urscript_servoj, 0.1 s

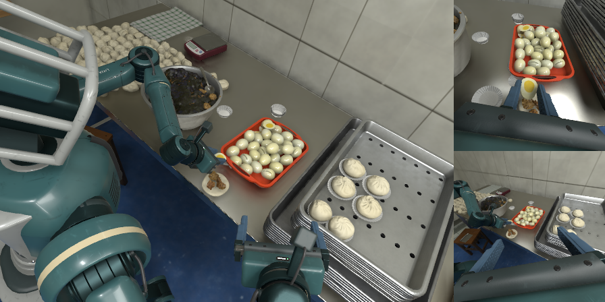R joints 5 68 56 122 -63 90 -17, 330 -348 1184, 65 61 -45, 74 -66 17, 110. L joints 93 11 -101 116 -137 98 107, 459 -7 929, 75 8 -65, 5 -100 -6, 32. Torso joints 331. Base. Camera 74 -453 1651, 44 47 -76, 82 -57 12
servoj([0.0927, 1.1842, 0.9783, 2.1213, -1.1047, 1.5774, -0.3043]) # right
rq_move(0) # right
servoj([1.6314, 0.1846, -1.7620, 2.0176, -2.3914, 1.7129, 1.8738]) # left
rq_move(180) # left
set_torso([0.331])
set_base([0.000, 0.000, 0.0000])

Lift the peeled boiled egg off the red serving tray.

servoj([0.0902, 1.1773, 0.9789, 2.1254, -1.1083, 1.5788, -0.3061]) # right
servoj([1.6622, 0.1488, -1.8577, 2.1426, -2.4363, 1.7171, 2.0244]) # left
rq_move(181) # left
set_torso([0.333])
set_base([0.000, 0.000, 0.0004])
